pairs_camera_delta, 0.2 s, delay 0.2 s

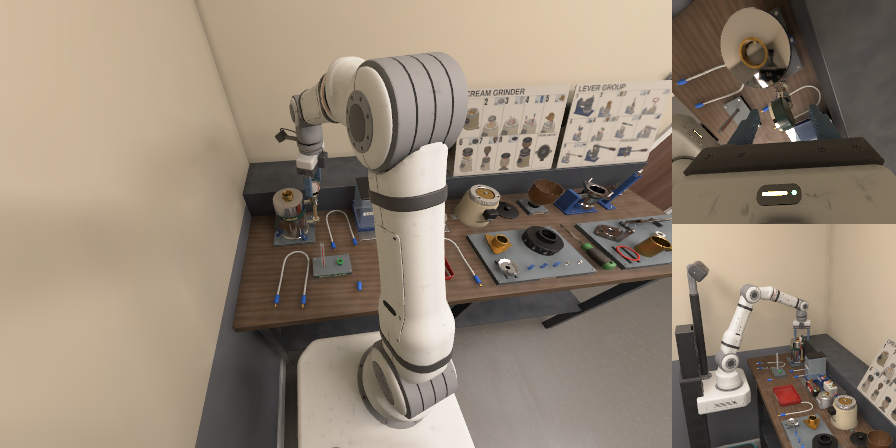R -71 -123 704, -1 66 75, 26 -72 64, 71. Camera 656, 0 -67 -75

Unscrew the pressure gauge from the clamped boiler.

position x=+0 y=+19 z=+22 rotation rx=+0.1 ry=+0.0 rz=+0.0 grip=-22
